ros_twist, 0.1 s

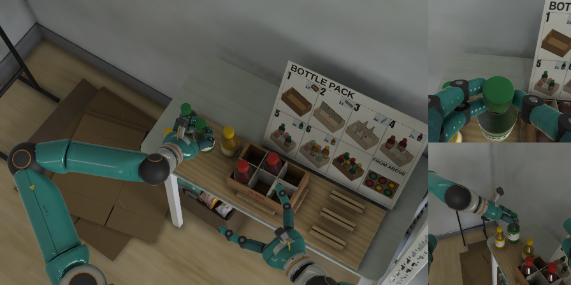R 384 -49 455, 47 85 -24, 88 -48 3, 126, tips 0 -75 146, 12 74 147, -12 74 147. L 585 201 273, 82 -3 -57, -3 -100 0, 22, tips 0 19 145, 12 -20 147, -12 -19 146. Camera 2 -255 1768, 34 25 -91, 45 -89 -7

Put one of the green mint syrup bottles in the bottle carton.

right_twist: {linear: {x: 0.000, y: 0.000, z: 0.000}, angular: {x: 0.00, y: 0.00, z: 0.00}}
right_gripper: {position: 0.126}
right_thumb: {thumb_x: 0.000, thumb_y: 0.000, thumb_z: 0.000}
right_index: {index_x: 0.000, index_y: 0.000, index_z: 0.000}
right_middle: {middle_x: 0.000, middle_y: 0.000, middle_z: 0.000}
left_twist: {linear: {x: 0.079, y: -0.206, z: 0.004}, angular: {x: 0.03, y: 0.00, z: -0.41}}
left_gripper: {position: 0.006}
left_thumb: {thumb_x: 0.000, thumb_y: 0.000, thumb_z: 0.000}
left_index: {index_x: 0.000, index_y: 0.000, index_z: 0.000}
left_middle: {middle_x: 0.000, middle_y: 0.000, middle_z: 0.000}
